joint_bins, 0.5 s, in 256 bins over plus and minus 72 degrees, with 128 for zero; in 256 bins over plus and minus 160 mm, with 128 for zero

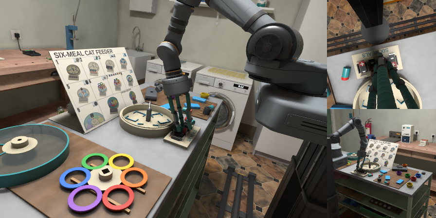R joints -48 68 51 114 -22 41 132, 378 6 55, -36 0 -93, -45 87 17, 36. Torso joints 877. Base. Camera 212 685 409, 33 -86 -39, -90 -41 13

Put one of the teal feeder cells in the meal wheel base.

128 128 126 129 128 130 127 72 128 128 128 128
